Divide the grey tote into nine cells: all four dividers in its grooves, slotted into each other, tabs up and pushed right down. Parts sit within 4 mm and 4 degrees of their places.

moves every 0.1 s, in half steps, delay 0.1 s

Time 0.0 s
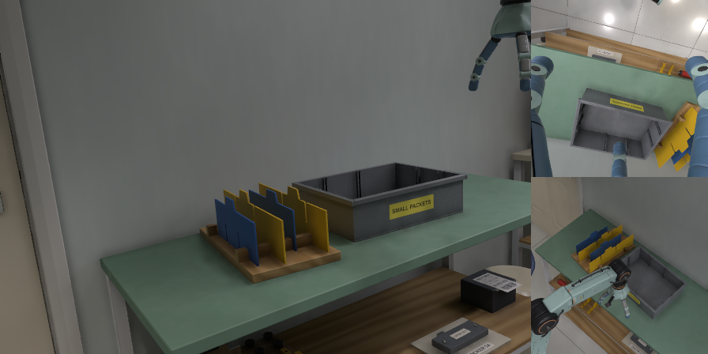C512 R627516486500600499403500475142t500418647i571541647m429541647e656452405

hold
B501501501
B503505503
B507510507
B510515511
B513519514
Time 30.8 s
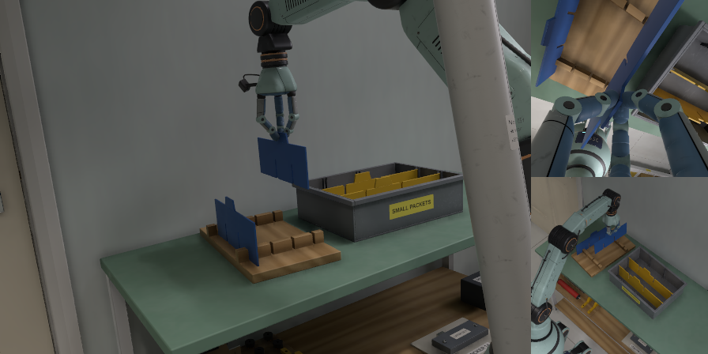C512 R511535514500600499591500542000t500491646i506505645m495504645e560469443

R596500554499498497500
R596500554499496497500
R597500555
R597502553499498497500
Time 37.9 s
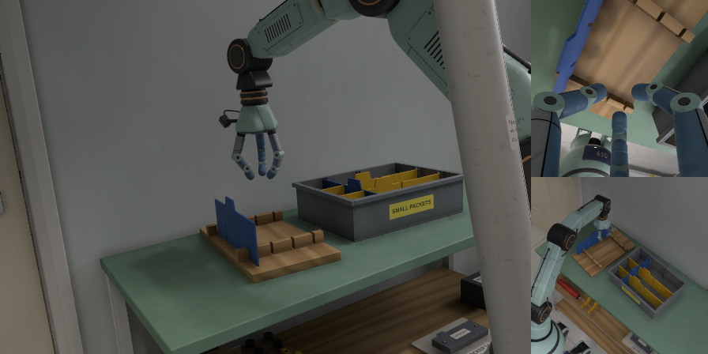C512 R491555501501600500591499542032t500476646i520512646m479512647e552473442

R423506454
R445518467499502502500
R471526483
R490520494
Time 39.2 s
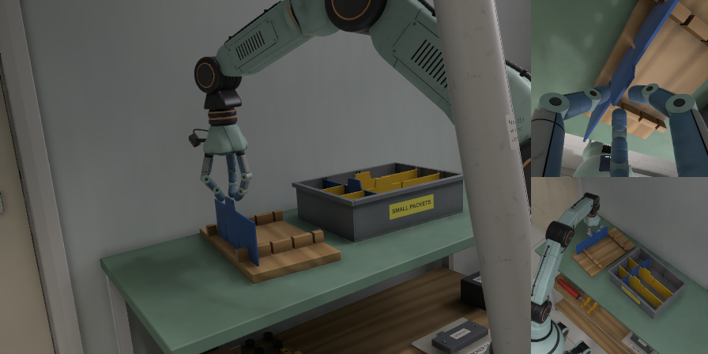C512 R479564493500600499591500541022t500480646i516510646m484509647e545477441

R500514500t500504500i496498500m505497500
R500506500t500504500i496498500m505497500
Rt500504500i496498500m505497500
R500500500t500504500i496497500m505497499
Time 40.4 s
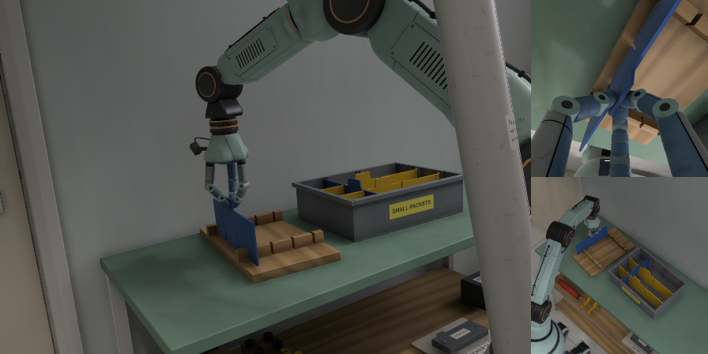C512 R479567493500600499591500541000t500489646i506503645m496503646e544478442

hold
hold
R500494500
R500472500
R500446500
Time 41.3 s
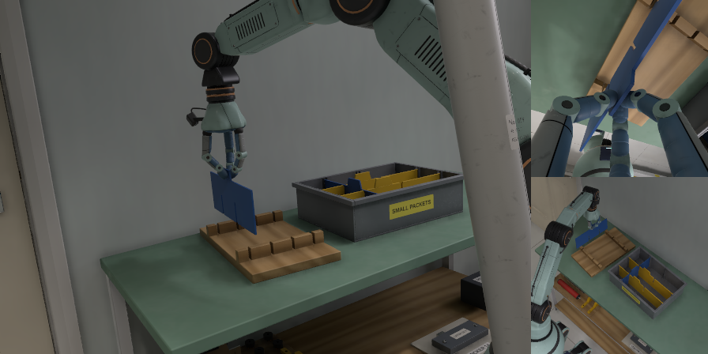C512 R479549493501600499590499543000t500490645i505504645m496504646e546475440

R555446533500450500500
R582476546500426500500
R592494552500414500500
R592498552503412499500
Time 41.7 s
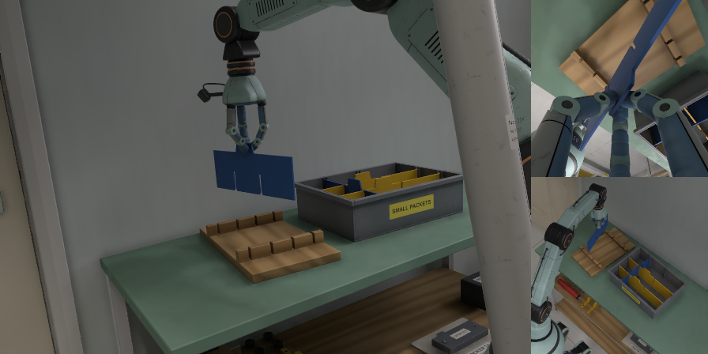C512 R496539503500600500557500582000t500490645i505504645m496504646e556469440

R592500552503412499500
R592498552500414500500
R591500554500412500500
R593500555501410498500
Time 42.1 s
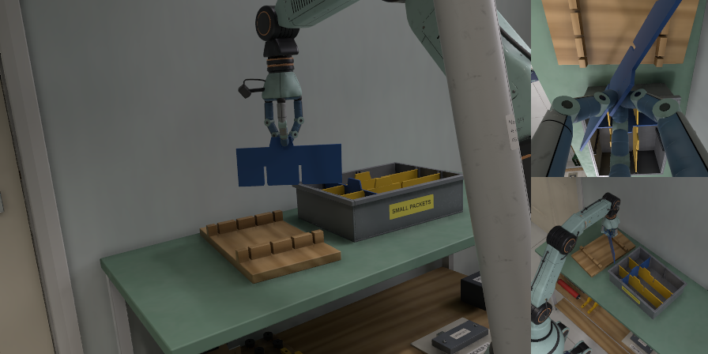C512 R516539514498600500493500600000t500490645i505504645m496504646e564467442

R594500553501412498500
R592500552500414500500
R591498554498412499500
R591500554499412497500
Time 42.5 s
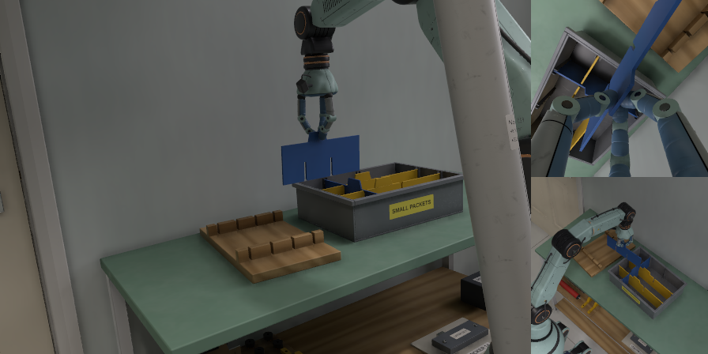C512 R534539525498600499439500579000t500490645i505504645m496504646e569467445

R591502554501412498500
R592500552501412498500
R592500552499412497500
R591498554499412497500
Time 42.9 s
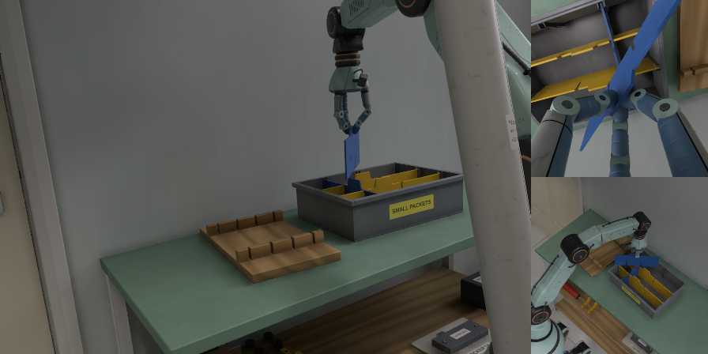C512 R554539537499600497403500524000t500490645i505504645m496504646e575471453

R590500553499414497500
R584502547499420497500
R560512533501444498500
R534520520501466498500
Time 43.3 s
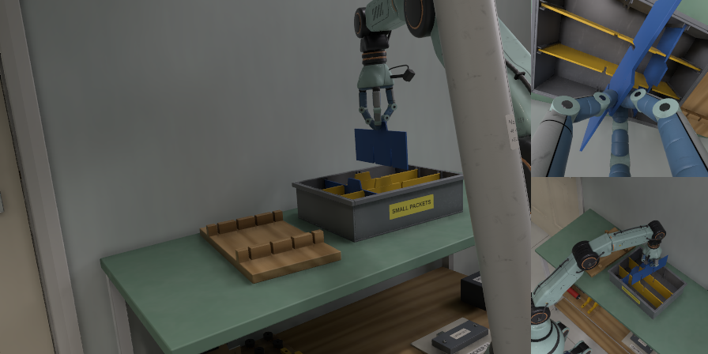C512 R573539548501600497407500464000t500490645i505504645m496504646e581478463

R514514508501484498500
hold
hold
R498506499
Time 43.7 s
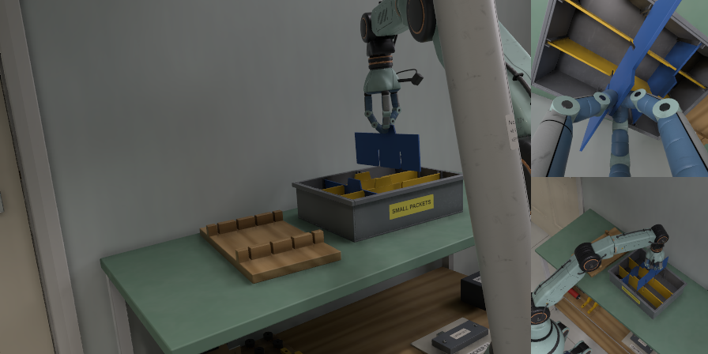C512 R576542550502600497411501455000t500490645i505504645m496504646e583480465

R498512499498502499500
R498514496498504499500
R498516496
R499514497
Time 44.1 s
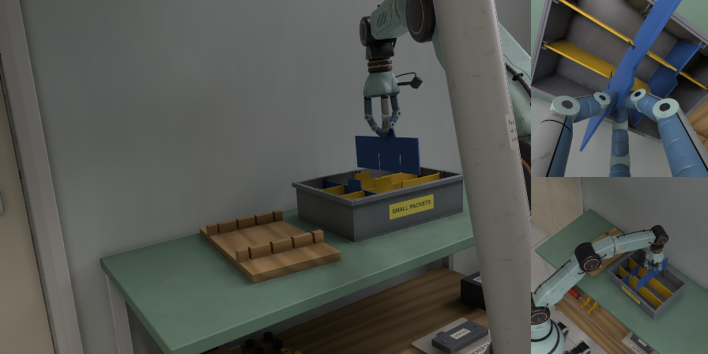C512 R576545549503600496410501456000t500490645i505504645m496504646e582480464

R500512500
R499510502
R499508502
R498506503
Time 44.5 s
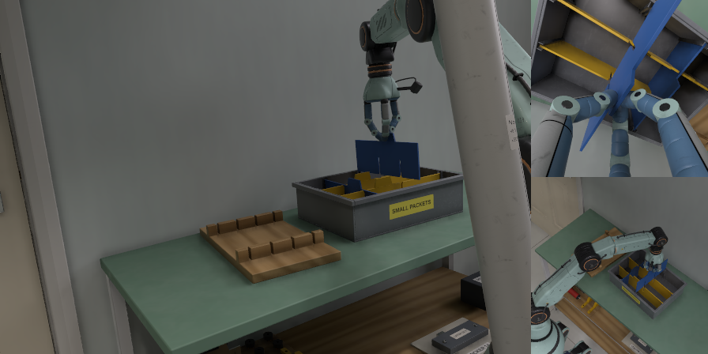C512 R576547549503600496410501456000t500490645i505504645m496504646e582480465

R497506505
R497508505
R501508503
R502508501
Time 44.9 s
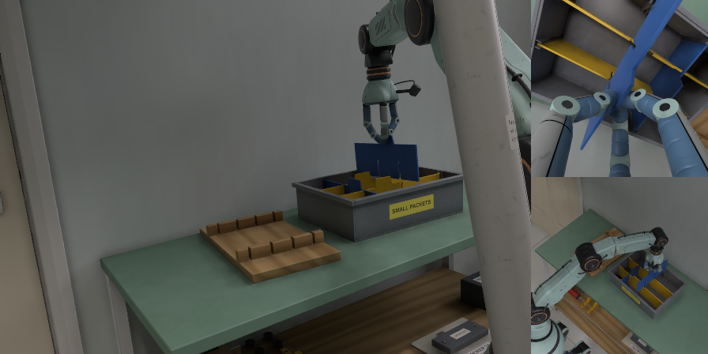C512 R575549550503600496410501456000t500490645i505504645m496504646e582482466

R501510498
R500514496502500501500
R504514493505500503500
R505514491507500504500
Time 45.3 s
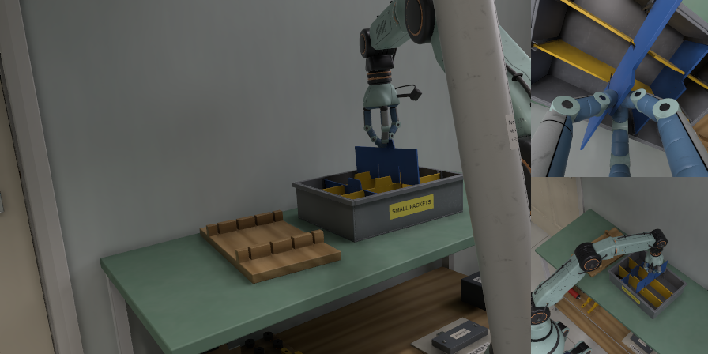C512 R575551549502600497410501456000t500490645i505504645m496504646e582481465

R505514491505500503500
hold
hold
hold
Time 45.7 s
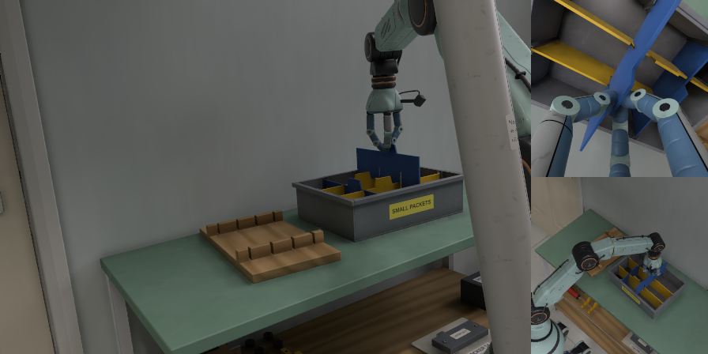C512 R576554548500600500410500456000t500490645i505504645m496504646e583478462

hold
R500520500502500501500
R500540500
R498546499
R498544499
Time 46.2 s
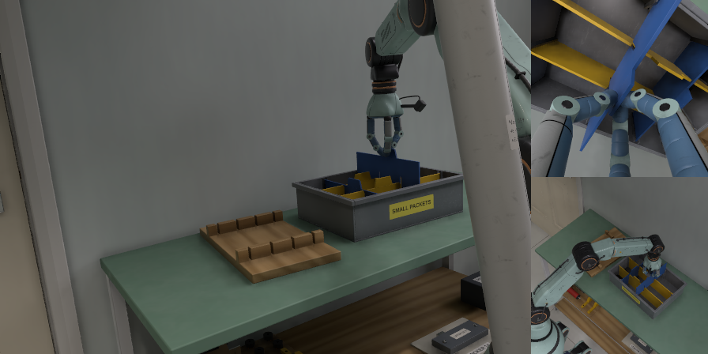C512 R576559548500600501410500456000t500490645i505504645m496504646e583478463

R500546500
R500542500
R500532500
R500522500
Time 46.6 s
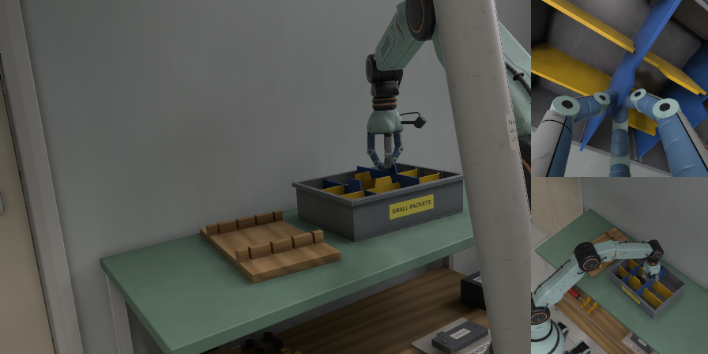C512 R576569548500600501410500456000t500490645i505504645m496504646e582481465

R500518500
R500514500
R500508500
hold
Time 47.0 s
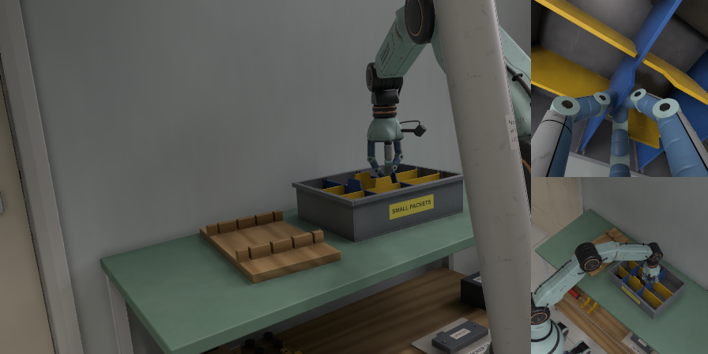C512 R576572548500600501410500456000t500490645i505504645m496504646e582481465

hold
R500502500t500513493i483490488m517490488
R500500500t500500501i499500500m501500500
R500500500t500498500i502501500m498501500
Rt500496500i503502500m497502500
Rt500490499i510505499m489506499
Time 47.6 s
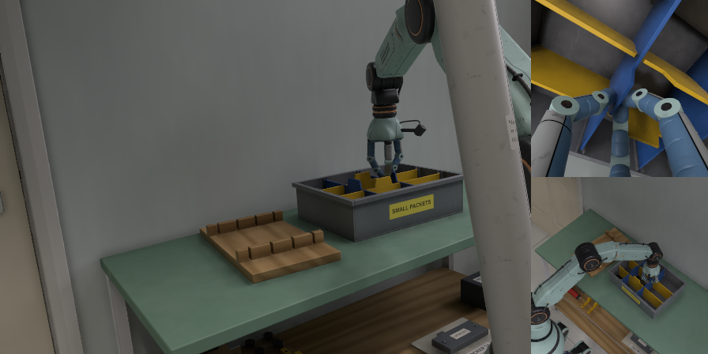C512 R576572548500600501410500456004t500487646i508505646m494505646e582481465

R500496500t500485500i512506500m487507500
R500474500t500490501m488506501
R501450498t500497501i507504501
R501434494498500499500i503502501
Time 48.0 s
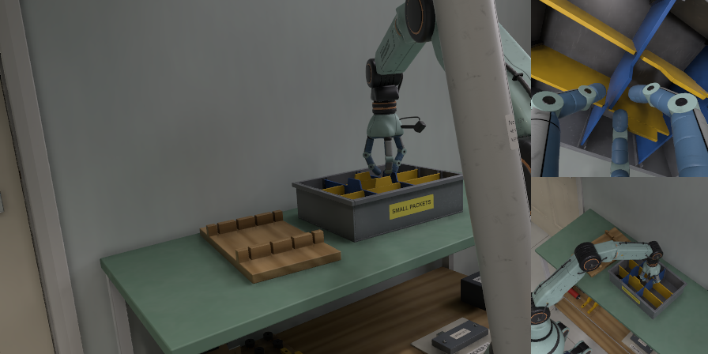C512 R576566548500600501410500456030t500474647i519511646m481512646e582480464

R501426487
R502428469m499500500
R505434452
R507442437
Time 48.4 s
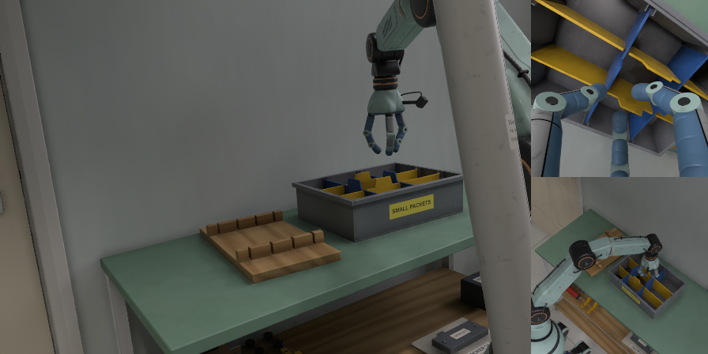C512 R576552543500600501410500456031t500476647i520512647m480512647e583475459

R507450430
R509452426
R508458431
R507466446
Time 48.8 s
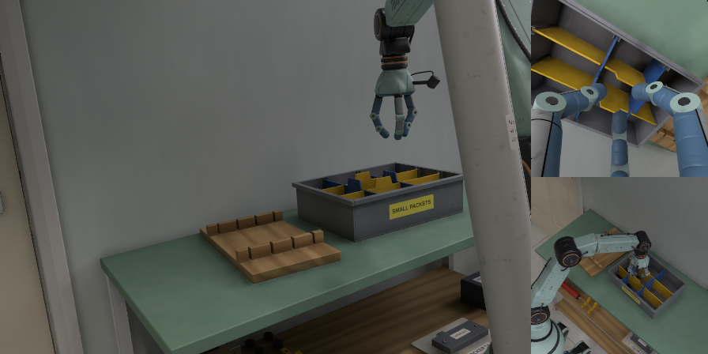C512 R578541528500600501410501456031t500476647i520512647m479512647e583463444

R504476463
R502488480
hold
hold
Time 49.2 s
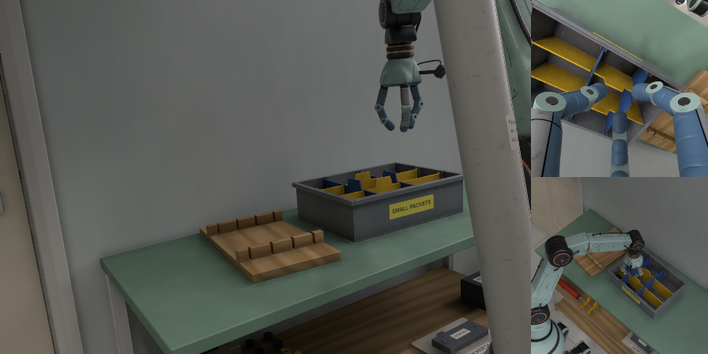C512 R579537521500600501410500456031t500476647i520512647m479512647e584458435

hold
hold
hold
hold
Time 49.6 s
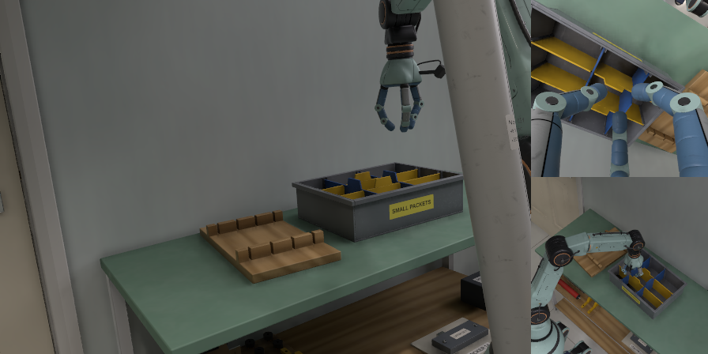C512 R579537521500600500410500456031t500476647i520512647m479512647e584458435

hold
hold
hold
hold
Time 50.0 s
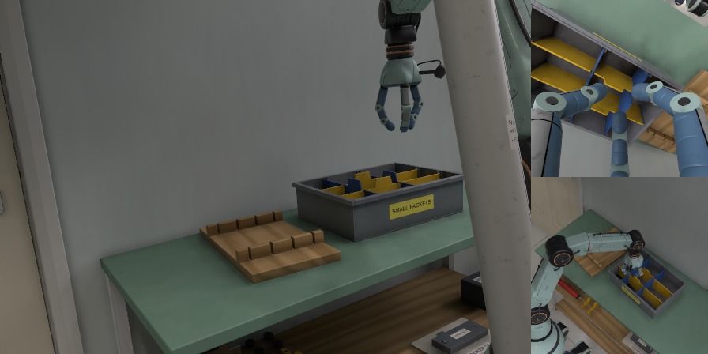C512 R579537521500600500410500456031t500476647i520512647m479512647e584458435

done
